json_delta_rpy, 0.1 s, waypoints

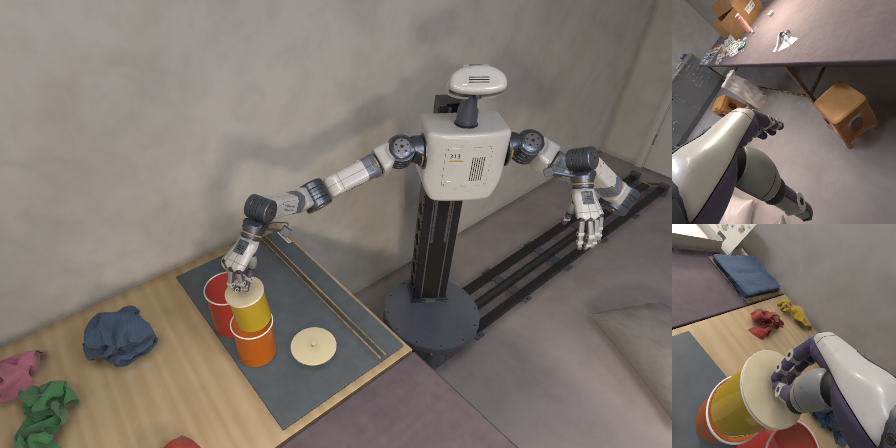R 565 -728 306, 9 -5 -100, 82 -57 10, 0, tips 16 42 123, 24 52 124, 3 61 127, -10 43 56, -22 42 51. L 441 250 342, 0 0 -100, -100 0 0, 96, tips 15 12 123, 21 -106 124, 4 -106 125, -13 -107 122, -28 -104 102. Base. Camera 1499 -494 1253, -78 2 -62, 4 100 -2

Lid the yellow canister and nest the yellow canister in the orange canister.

{"right": {"position": {"x": -2.2, "y": 2.5, "z": -5.9}, "rotation": {"roll": -2.7, "pitch": -1.0, "yaw": -0.5}, "thumb": {"thumb_x": 1.0, "thumb_y": 21.0, "thumb_z": -10.0}, "index": {"index_x": -3.3, "index_y": -9.5, "index_z": -4.1}, "middle": {"middle_x": 2.0, "middle_y": -19.2, "middle_z": -9.3}, "ring": {"ring_x": -0.1, "ring_y": 0.3, "ring_z": -0.2}, "little": {"little_x": 0.4, "little_y": 0.0, "little_z": 0.0}}, "left": {"position": {"x": -0.4, "y": 0.4, "z": -0.1}}}
